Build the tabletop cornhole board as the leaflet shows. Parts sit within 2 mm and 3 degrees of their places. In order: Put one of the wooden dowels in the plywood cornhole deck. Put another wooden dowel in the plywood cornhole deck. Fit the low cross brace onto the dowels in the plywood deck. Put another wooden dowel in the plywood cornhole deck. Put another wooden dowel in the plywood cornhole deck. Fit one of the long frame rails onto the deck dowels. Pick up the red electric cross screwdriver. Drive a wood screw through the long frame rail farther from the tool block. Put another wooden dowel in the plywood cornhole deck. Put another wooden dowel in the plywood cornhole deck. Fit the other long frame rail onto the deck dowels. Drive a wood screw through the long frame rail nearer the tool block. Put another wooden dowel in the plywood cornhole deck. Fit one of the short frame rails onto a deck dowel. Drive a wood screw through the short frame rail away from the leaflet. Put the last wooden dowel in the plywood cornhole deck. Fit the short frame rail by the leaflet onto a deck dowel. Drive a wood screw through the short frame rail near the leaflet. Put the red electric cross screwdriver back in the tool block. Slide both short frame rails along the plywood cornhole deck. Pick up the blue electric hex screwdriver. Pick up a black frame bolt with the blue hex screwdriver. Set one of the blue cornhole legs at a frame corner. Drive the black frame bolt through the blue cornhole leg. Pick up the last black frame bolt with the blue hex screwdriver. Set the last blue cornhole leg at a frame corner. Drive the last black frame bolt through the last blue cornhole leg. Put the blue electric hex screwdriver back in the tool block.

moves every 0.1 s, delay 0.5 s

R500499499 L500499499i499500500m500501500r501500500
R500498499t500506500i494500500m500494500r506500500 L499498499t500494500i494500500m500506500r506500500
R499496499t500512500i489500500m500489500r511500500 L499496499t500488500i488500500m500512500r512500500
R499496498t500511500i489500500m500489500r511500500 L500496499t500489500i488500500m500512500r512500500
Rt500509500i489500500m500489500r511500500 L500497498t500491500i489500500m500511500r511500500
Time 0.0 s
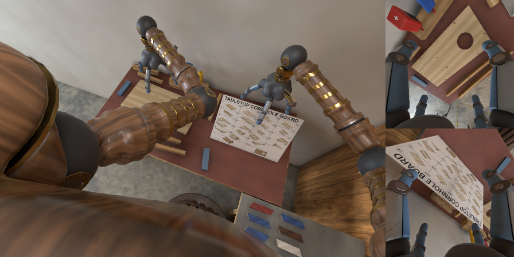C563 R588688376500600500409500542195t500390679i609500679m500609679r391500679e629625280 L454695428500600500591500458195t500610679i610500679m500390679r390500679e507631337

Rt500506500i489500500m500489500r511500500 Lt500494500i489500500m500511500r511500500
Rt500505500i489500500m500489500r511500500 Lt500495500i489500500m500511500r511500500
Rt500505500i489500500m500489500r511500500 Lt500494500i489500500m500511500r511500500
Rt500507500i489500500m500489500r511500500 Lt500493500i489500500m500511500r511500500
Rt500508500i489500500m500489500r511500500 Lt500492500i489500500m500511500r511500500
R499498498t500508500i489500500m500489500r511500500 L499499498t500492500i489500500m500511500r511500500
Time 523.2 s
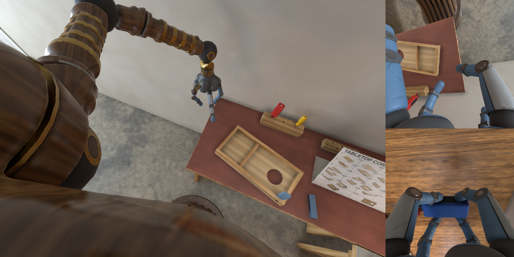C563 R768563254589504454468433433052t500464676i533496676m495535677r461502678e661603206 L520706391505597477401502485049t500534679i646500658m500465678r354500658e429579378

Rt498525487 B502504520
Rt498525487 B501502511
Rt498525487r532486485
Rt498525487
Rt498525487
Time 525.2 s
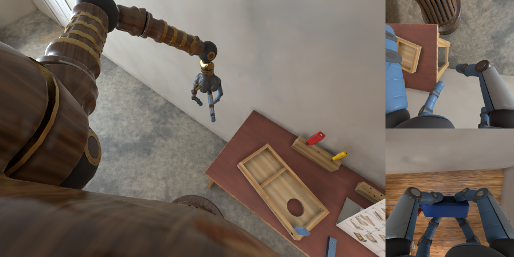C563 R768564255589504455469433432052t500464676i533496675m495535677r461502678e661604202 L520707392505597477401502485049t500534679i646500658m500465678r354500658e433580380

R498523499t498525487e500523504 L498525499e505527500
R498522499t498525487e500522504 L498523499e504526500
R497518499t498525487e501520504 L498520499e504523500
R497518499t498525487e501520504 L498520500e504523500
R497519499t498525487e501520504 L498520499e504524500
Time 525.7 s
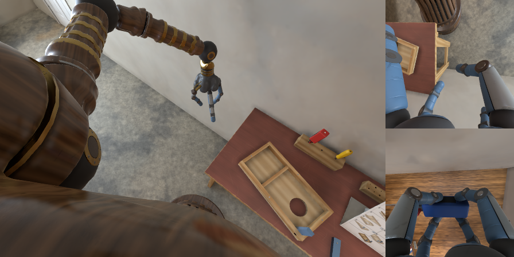C563 R768564255589504455469433432052t500464676i533496675m495536677r461502678e661604202 L520707392505597477401502485049t500534679i646500658m500465678r354500658e433581379

R497519499t498524487e501520504 L499520499e504524500
R498519499t498524487e501520504 L499521499e504524500
R498518499t498525487e501519505 L498519499e504523500
R498516499t498525487e501517504 L498518499e503521500
R497515499t498524487e501517504 L498518500e504521500
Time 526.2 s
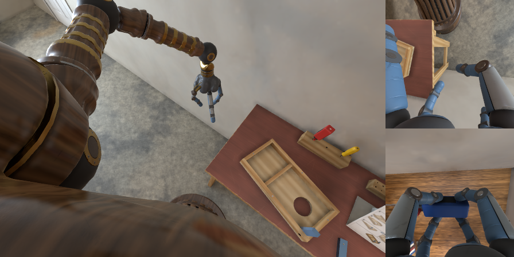C563 R768565255589504455469433432052t500464676i533496675m495535677r461502678e661605202 L520708392505597477401502485049t500534679i646500658m500465678r354500658e433582379

R497516499t498524487e501517504 L498518499e504521500
R497515500t498524487e502516504 L499516499e503519500
R498516499t498524487e502518504 L499518499e504521500
R498519499t498524487e501520504 L499520500e504524500
R498519499t498524487e501520504 L498520500e503523500
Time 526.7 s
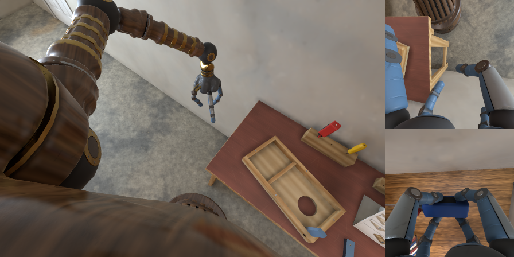C563 R768565255589504455469433433052t500464676i533496675m495535677r461502678e661605202 L520708392505597477401502485049t500534679i646500658m500465678r354500658e433582379

R498518499t498524487e501520504 L498520499e503523500
R497518499t498524487e501520504 L498520499e503524500
R497517499t498524487e501519504 L499518499e503522500
R498517499t498524487e501519504 L499518499e504522500
R498518499t498524487e501519504 L499519499e504522500
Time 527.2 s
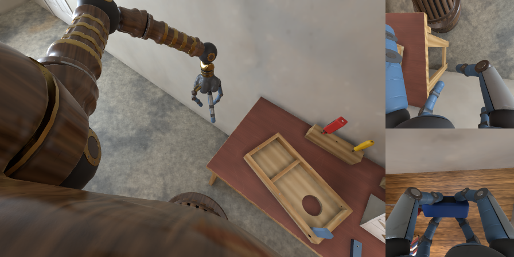C563 R768565255589504455469433432052t500464676i533496675m495535677r461502678e661605202 L520708392505597477401502485049t500534679i646500658m500465678r354500658e434582380

R498518499t498524487e501519504 L498520500e503523500
R498518499t498524487r532487484e501519504 L498520500e503523500
R497517500t498524487e501518504 L499518499e503522500
R497516500t498524487e501518504 L499518499e503521500
R498516499t498523488i468517478r532485484e501518504 L498519499e504521500
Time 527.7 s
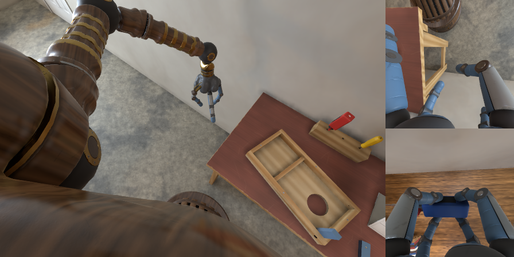C563 R769565255589504455469433432052t500464676i533496675m495535677r461502678e661605202 L520708392505597477401502485049t500534679i646500658m500465678r354500658e434582380

R498516499t498521489i470519480m520469482r532482483e501518504 L498518499e503521500
R498517499t498521489e501518503 L499517500e503521500
R498516499t497521489i470520480r532481483e501518503 L499517500e503521500
R498513499t497521489e502516504 L499515499e503519500
R497509499t497521489r532480483e503513504 L499511499e502515501
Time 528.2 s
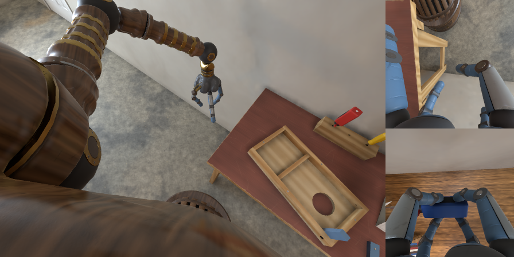C563 R768565255589504455469433433049t500466675i530494673m494535677r461505678e661605202 L520708392505597477401502485049t500534679i646500658m500465678r354500658e434582380

R497505499t497521489i470521480 L498507500
R498501499t497521489 L498503500
R498499499t497521490
Rt497521490i471522481
Rt497521490
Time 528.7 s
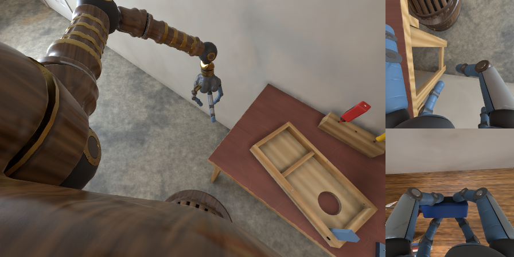C563 R769564255589504455469433433049t500466675i530494673m494535677r461505678e661604202 L520707392505597477401502485049t500534679i646500658m500465678r354500658e433580380

Rt497521489r533479483
Rt497521489 L499500499
R500508500t497521489r532479483
R503522501t497521489m520468481
R506536502t497521489e494517504
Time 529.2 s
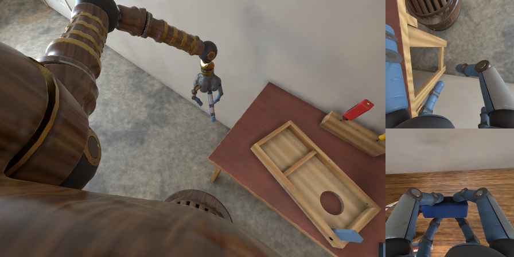C563 R769564255589504455469433432049t500466675i530494673m494535677r461505678e661603202 L520706392505597477401502485049t500534679i646500658m500465678r354500658e434580380

R507545503t497521489e493519504
R508550502t497521489i472523482r532478482e492521506
R508550503t497521489e491520508
R508549503t497521489e492518510
R508549503500500500500t497521489e492517511
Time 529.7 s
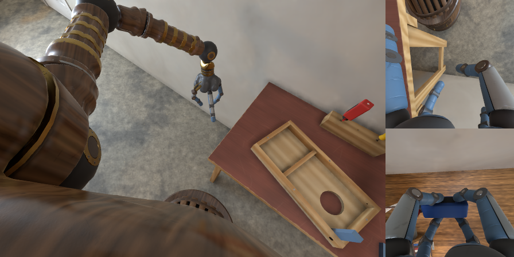C563 R771573256589504455469433432049t500466675i530494673m494535677r461504678e660608203 L520706392505597477401502485049t500534679i646500658m500465678r354500658e434580380

R509550503t497521489e493515513
R509550504t497521489e494513514
R508549503t497520490e495511515
R508549502t497520490i473524483r533478482e495510517
R508549503500500500500t497520490m521468481e496508520
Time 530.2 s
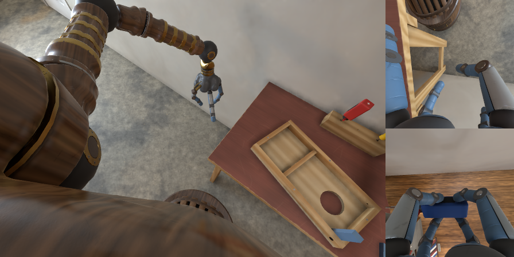C563 R777602258589504454468433433049t500466675i530495674m494535677r461504678e654618206 L520706392505597477401502485049t500534679i646500658m500465678r354500658e433579380

R508549503t497520490e497507523
R508548503t497521490e498505525
R508548503t497521489r533477481e498502528
R505540502t497521489e499501527
R501529501t497520489e499501521
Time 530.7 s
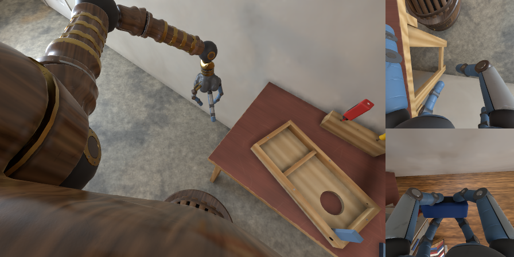C563 R783631260589503454467433433049t500466675i530495674m494535677r461504678e651625213 L520706392505597477401502485049t500534679i646500658m500465678r354500658e433579380

R499516499t497520489
Rt497520489
Rt497520489m521467480
R499497499t497520490i474524484
Rt497520490
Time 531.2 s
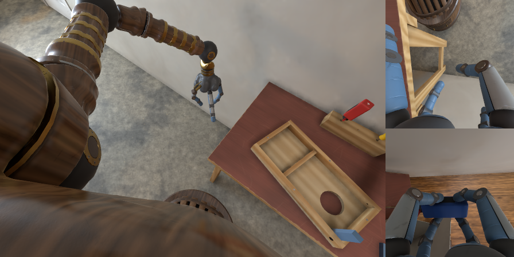C563 R787657261589503454467433433049t500466675i530494674m494535677r461504678e649627225 L520706391505597477401502485049t500534679i646500658m500465678r354500658e433579380

Rt497520490
Rt497520490
Rt497520490
Rt497520489r534477480
Rt497520489
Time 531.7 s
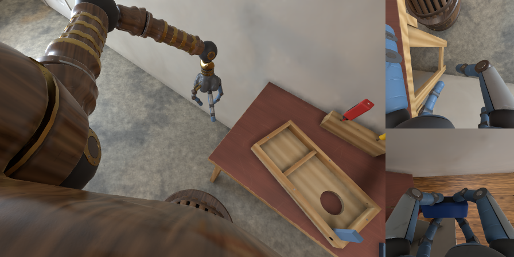C563 R787658261589504454468433433049t500466675i530494674m494535677r461504678e649628225 L520706392505597477401502485049t500534679i646500658m500465678r354500658e433579380

Rt497520490
R499497501t497520490
Rt497520490
Rt497520490
Rt497520490
Rt497520490
R498499499t497520490
R498502498498499499500t497520490
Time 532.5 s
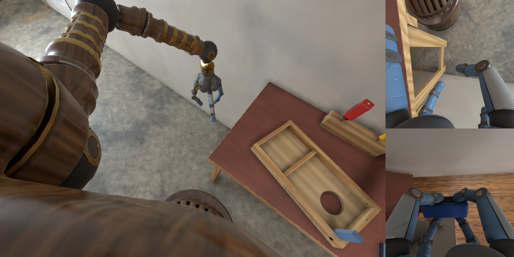C563 R788658261589504454468433433049t500466675i530494674m494535677r461504678e650627226 L520706392505597477401502485049t500534679i646500658m500465678r354500658e433579380

R498504498496498499500t497520490i474525485
R498505497t497520490
R498503497t497520490
R498500499t497520489m521467479
Rt497520489
Rt497520489
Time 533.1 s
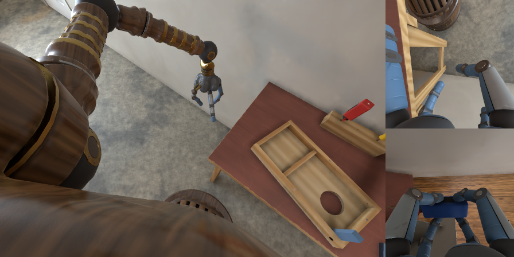C563 R788659261589502455469431434049t500466676i530494674m494535677r461504678e649628226 L520706392505597477401502485049t500534679i646500658m500465678r354500658e433579380

Rt497520490
Rt497520489
Rt497520489r534476479
R498498499t497520489
R497499500t497520489
R497499500500500499500t497520490
Rt497520490
Rt497520489m522467479
Rt497520489
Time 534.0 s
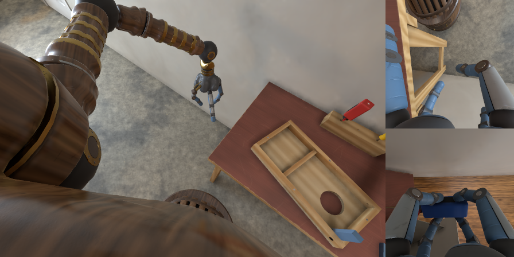C563 R788661261589502455469431435049t500466676i530494674m494535676r461504678e649628226 L520706392505597477401502485049t500534679i646500658m500465678r354500658e433579380

Rt497520489
R498498499t497520490
R498499499t497520490
R498500500t497520490
R498501500t497520490
R498501499t497520490
R498501499t497520490
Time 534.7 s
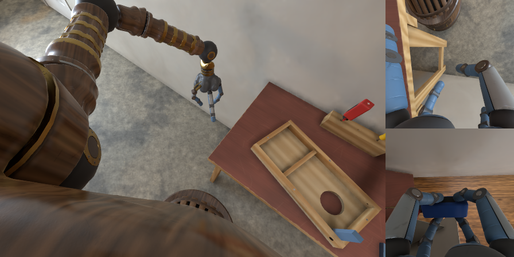C563 R787661261589501455468431435049t500466676i530494674m494535676r462504678e649629227 L520706392505597477401502485049t500534679i646500658m500465678r354500658e433579380

R498502499t497520490i474525484
Rt497520490
Rt497520490
R499500500t497520490
Rt497520490
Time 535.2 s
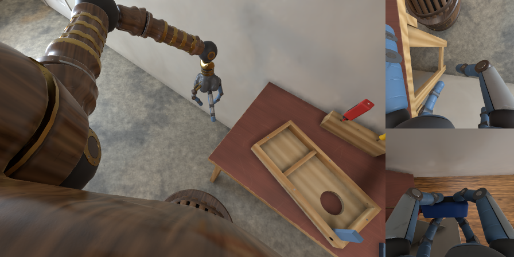C563 R788662261589501455468431435049t500466676i530494675m494535677r462504678e649629228 L520706392505597477401502485049t500534679i646500658m500465678r354500658e434579380

Rt497520490
Rt497520490
Rt497520490
Rt497520490r534476479
Rt497520490
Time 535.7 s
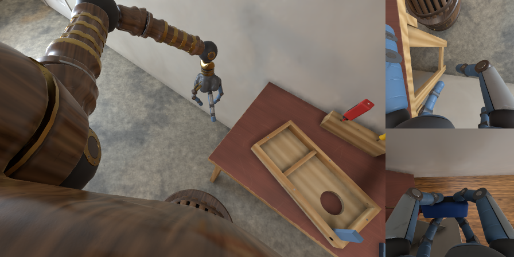C563 R788663261589501455468431435049t500466676i531494675m494535677r462504678e649628228 L520706392505597477401502485049t500534679i646500658m500465678r354500658e434579380

Rt497520490
Rt497520490
Rt497520490
Rt497520490
Rt497520490
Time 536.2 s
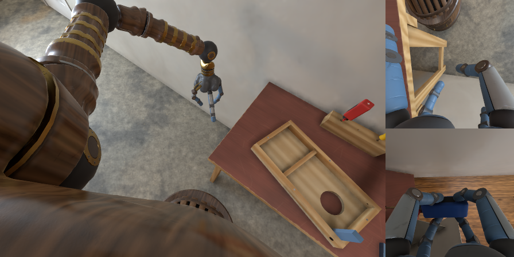C563 R788663261589501455468431435049t500466676i531494675m494535676r462504678e649629228 L520706392505597477401502485049t500534679i646500658m500465678r354500658e434579380

Rt497520490
Rt497520490
Rt497520490
Rt497520490
Rt497520490
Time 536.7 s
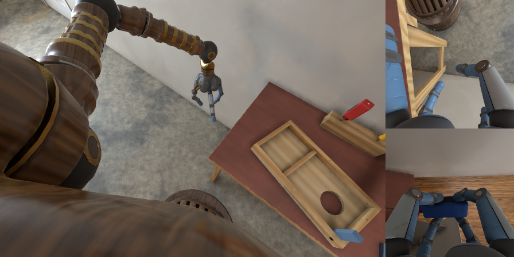C563 R788663261589501455468431435049t500466676i531494675m494535676r462504678e649629228 L520706392505597477401502485049t500534679i646500658m500465678r354500658e434579380

Rt497520490
Rt497520490
Rt497520490
Rt497520490
Rt497520490
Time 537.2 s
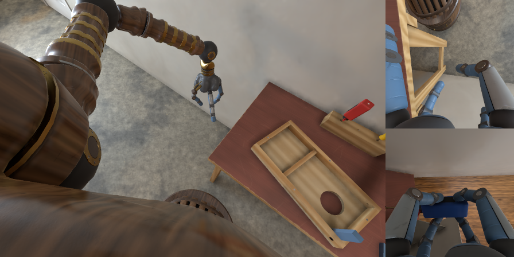C563 R788663261589501455468431435049t500466676i531494675m494535676r462504678e649629228 L520706392505597477401502485049t500534679i646500658m500465678r354500658e434579380

Rt497520490
Rt497520490
Rt497520490
Rt497520490
Rt497520490m522466478
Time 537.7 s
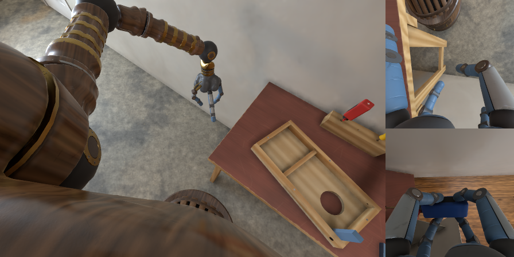C563 R788663261589501455468431435049t500466676i531494675m494535676r462504678e649629228 L520706392505597477401502485049t500534679i646500658m500465678r354500658e434579380

Rt497520490
Rt497520490
Rt497520490
Rt497520490
Rt497520490
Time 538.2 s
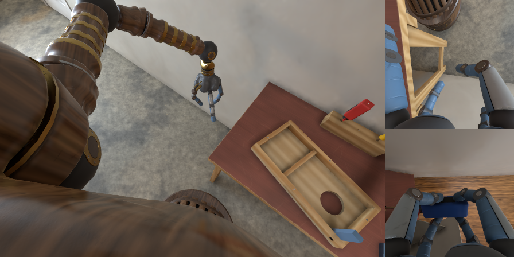C563 R788663261589501455468431435049t500466676i531494675m494535676r462504678e649629228 L520706392505597477401502485049t500534679i646500658m500465678r354500658e434579380

Rt497520490
Rt497520490
Rt497520490
Rt497520490
Rt497520490
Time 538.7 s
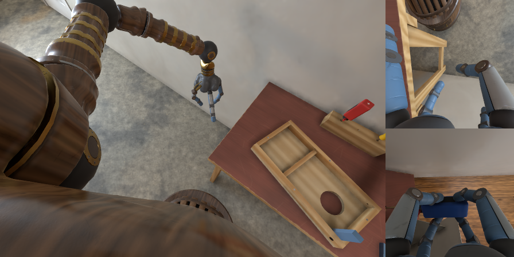C563 R788663261589501455468431435049t500466676i531494675m494535676r462504678e649629228 L520706392505597477401502485049t500534679i646500658m500465678r354500658e434579380

Rt497520490
Rt497520490
Rt497520490
Rt497520490
Rt497520490
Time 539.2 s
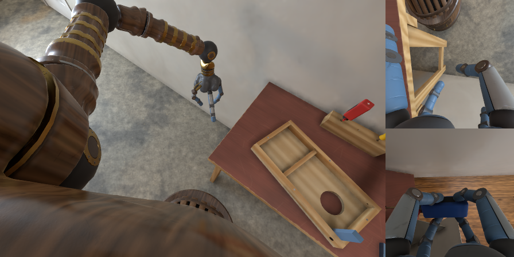C563 R788663261589501455468431435049t500466676i531494675m494535676r462504678e649629228 L520706392505597477401502485049t500534679i646500658m500465678r354500658e434579380

Rt497520490
Rt497520490
Rt497520490
Rt497520490
Rt497520490
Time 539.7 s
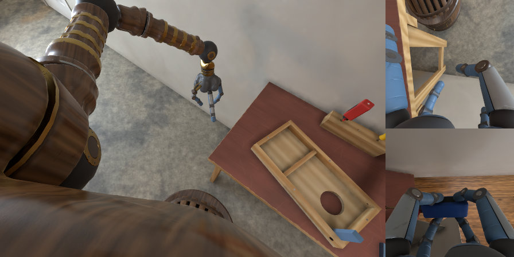C563 R788663261589501455468431435049t500466676i531494675m494535676r462504678e649629228 L520706392505597477401502485049t500534679i646500658m500465678r354500658e434579380

Rt497520490
Rt497520490
Rt497520490
R498496499t497520490
R498487499t497520490
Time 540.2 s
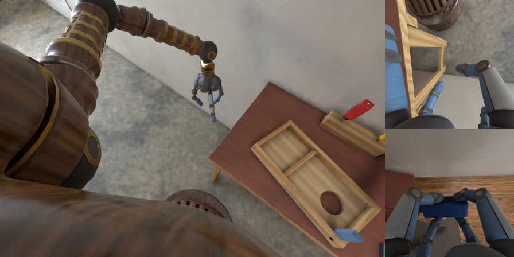C563 R788663261589501455468431435049t500466676i531494675m494535676r462504678e649629228 L520706392505597477401502485049t500534679i646500658m500465678r354500658e434579380

R498478499t497520490
R498474499t497520490
R496472497t497520490
R493469498t497520490e504495488
R488468499500499500500t497520490e502497483
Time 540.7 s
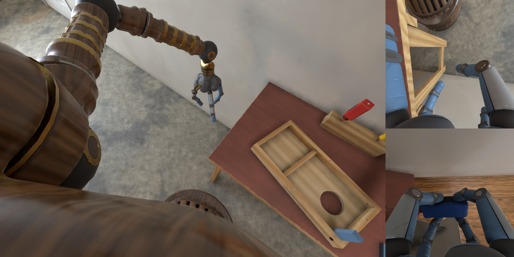C563 R787661261589501455468431435049t500466676i530494675m494535676r462504678e649629226 L520706392505597477401502485049t500534679i646500658m500465678r354500658e433579380

R481467503500497501500t497520490e498503480
R474470511500494503500t497520490r535477479e495506478
R467478521500490506500t497520490e491509476
R464484528499486508500t497520490e490509477
R463485530499485509500t497520490e491507480
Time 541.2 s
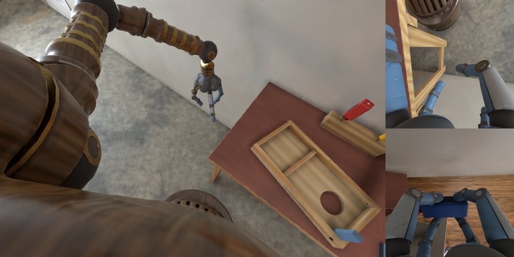C563 R785646261590502456469431434049t500466676i530494675m494535676r462504678e649628217 L520706392505597477401502485049t500534679i646500658m500465678r354500658e433579380

R462485531500485510500t497520490e493505484
R462485532500484510500t497520490e496502488
R462485533500484509500t497520490e499499490
R462485533500484509500t497520490e501496493
R462485532500484510500t497520490m522466478e503494496 L501496493501501500500
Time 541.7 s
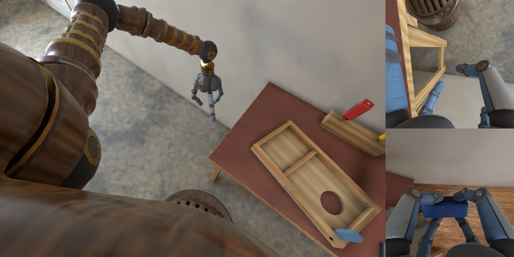C563 R768635274596514476493429430049t500466676i530494675m494535676r462504678e644633202 L520706392505597477401502485049t500534679i646500658m500465678r354500658e434579380

R463485531500485510500t497520490e506492498 L505489481502504500500
R464486530500485510500t497520490e508490499 L509483468503506500500
R467487527500485511500t497520490e509489500 L513478459503508500500
R467486525499485511500t497520490e511486502 L514475454503509499500
R462484527498487511500t497520490e515483508 L514475454503509499500
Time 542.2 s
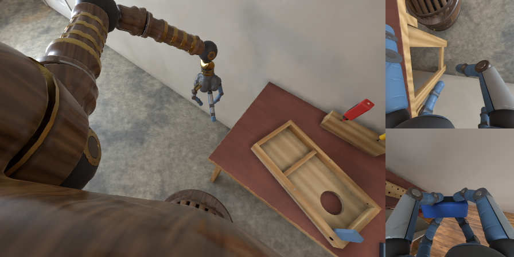C563 R746628294594534507531431434049t500466676i530494675m494535676r462504678e643633195 L521705389505597478401502487049t500534679i646500658m500465678r354500658e434579380

R458483528497488512500t497520490e517481514 L513475454503510500500
R457484529496488513500t497520490e518480518 L514475454503510500500
R458487528495489512500t497520490e518479522 L514475454503509500500
R458491526493493510500t497520490e517480530 L514475454503509500500
R459494525489498509500t497520490e518477541 L514475454503509500500
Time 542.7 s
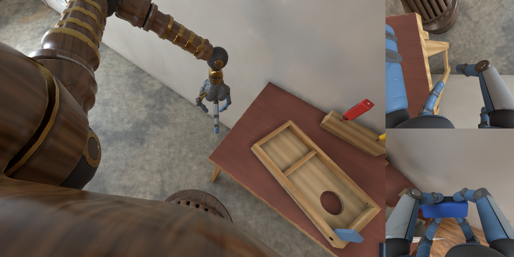C563 R728622309582551528557438446049t500466676i530494675m494535676r462504678e647626196 L528694369503599483400503501049t500534679i646500658m500465678r354500658e438566382

R459496526486502508500t497520490e519472554 L514476454503509500500
R457499529484505507500t497520490e516470562 L514475454503509499500
R454501530483506507500t497520490e516458563 L513475454503509500500
R455500529484505507500t497520490e514448559 L513477456503509500500
R460500525486505506500t497521490e508452554 L511480460503508500500
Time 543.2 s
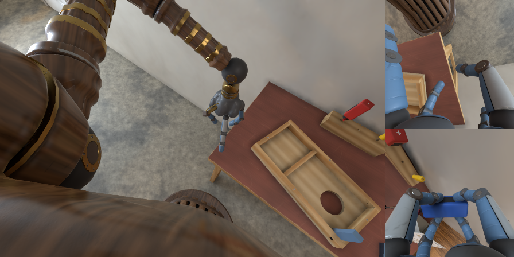C563 R705618324565570531576446463049t500466676i530494675m494535676r462504678e657615209 L536680343500600490402502519049t500534679i646500658m500465678r354500658e452555382

R463500522487504506500t497520490e504449550 L510481465503507500500
R461500523486504506500t497521490e500439552 L508483470502506500500
R458500526485505506500t497521490e491438560 L506486475501505500500
R455501529485505507500t497521490e481447565 L503491484501503499500
R454501530484505507500t497521489e472454566 L500497494e504498499
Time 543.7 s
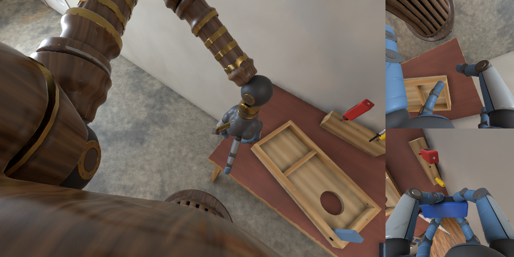C563 R683620338557582503580446472049t500466676i531494675m494535676r462504678e664593239 L543667319500600497407501536049t500534679i646500658m500465678r354500658e472547378

R454501529484506507500t497521489e464461566 Le500504500
R454500528485506507500t497521489e458468563
R461500524487504506500t497521489e458477554 L499499499
R471499517490503505500t497521489e464486541
R483499509495502503500t497521489e477493524
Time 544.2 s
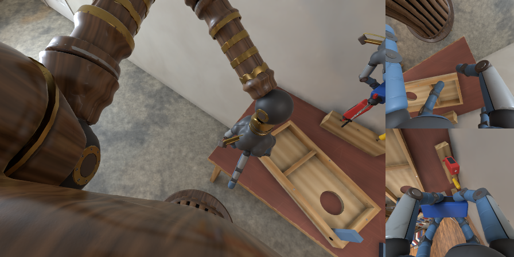C563 R660622352546585474583448480049t500466676i531494675m494535676r462504678e658563271 L547662308500600501410500543049t500534679i646500658m500465678r354500658e483543375

R493498502t497521489e489499513
R498498499t497521489e496503505
Rt497521489e497504504
R499499499500500501500t497521489
Rt497521489
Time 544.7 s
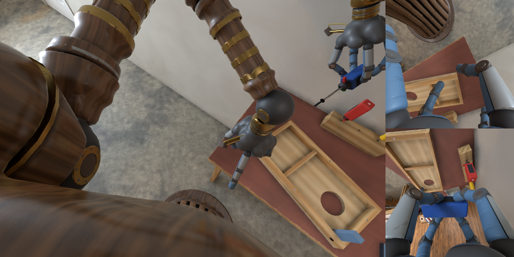C563 R642623363535580452586452484049t500466676i531494675m494535676r462504678e640550295 L547661308500600500410500543049t500534679i646500658m500465678r354500658e483544374

Rt497521489
Rt497521489 L497500501
Rt497521489
Rt497521489
Rt497521489
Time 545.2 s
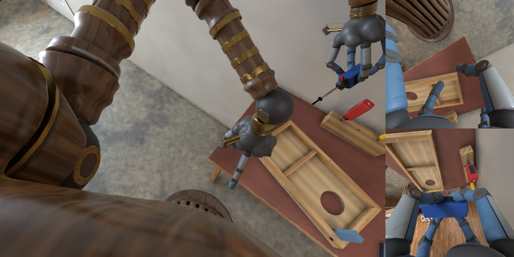C563 R642623363535581452587453484049t500466676i531494675m494535676r462504678e640551295 L547661308500600500410500543049t500534679i646500658m500465678r354500658e483544374

Rt497521489
Rt497521489
Rt497521489 B500498500
Rt497521489 B498494500
Rt497521489 B497488500
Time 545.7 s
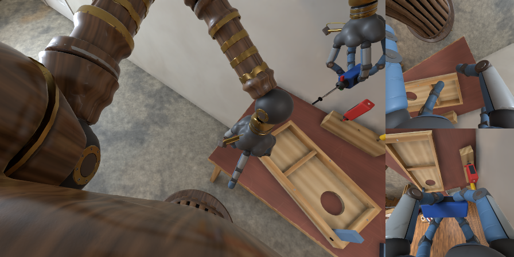C563 R642623363535581452587453484049t500466676i531494675m494535676r462504678e640551295 L547661308500600500410500543049t500534679i646500658m500465678r354500658e482544375

Rt497521489 B495482500
Rt497521489 B494476500
Rt497521489 B492470500
Rt497521489 B491465500
Rt497521489 B489460501
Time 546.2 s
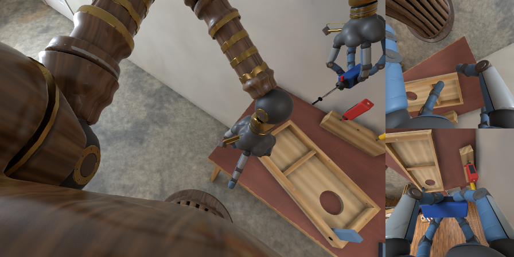C563 R642623363535581452587453484049t500466676i531494675m494535676r462504678e640551295 L547661308501600500410501543049t500534679i646500658m500465678r354500658e482544374

R499498499t497521489 B488456500
Rt497521489 B488452500
Rt497521489 B487449500
Rt497521489 B486445500
Rt497521489 B485442500
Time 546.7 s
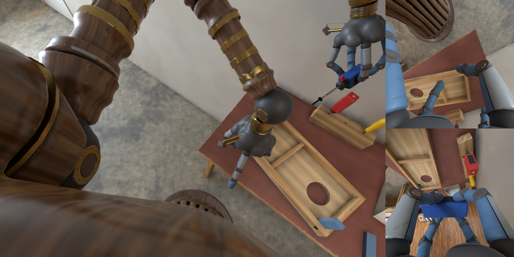C563 R642623363535581452587453484049t500466676i531494675m494535676r462504678e640551295 L547661308501600500410500543049t500534679i646500658m500465678r354500658e483544374

Rt497521489 B484440500
Rt497521489 B484439500
Rt497521489 B484438500
Rt497521489 B484437500
Rt497521489 B483437500
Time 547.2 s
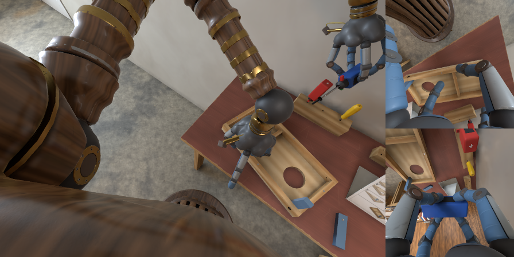C563 R642623363535581452587453484049t500466676i531494675m494535676r462504678e640551295 L547661308501600500410500543049t500534679i646500658m500465678r354500658e483544374

Rt497521489 B484438501
Rt497521489 B484440501
Rt497521489 B485442500
Rt497521489 B485444500
Rt497521489 B486447500
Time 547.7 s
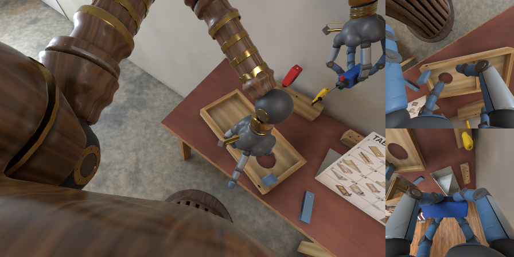C563 R642623363535581452587453484049t500466676i531494675m494535676r462504678e640551295 L547661308500600500410500543049t500534679i646500658m500465678r354500658e482544374

Rt497521489 B487450500
Rt497521489 B488454500
Rt497521489m523466478 B489459500
Rt497521489 B491464500
Rt497521489 B492469500
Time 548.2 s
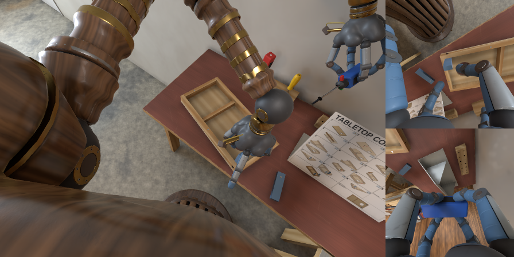C563 R642623363534581452587453484049t500466676i531494675m494535676r462504678e637551298 L546661309500600500410500543049t500534679i646500658m500465678r354500658e480544377

Rt497521489 B493474500
Rt497521489 B494479500
Rt497521489 B496485500
R498498499t497521489 B498491500
Rt497521489
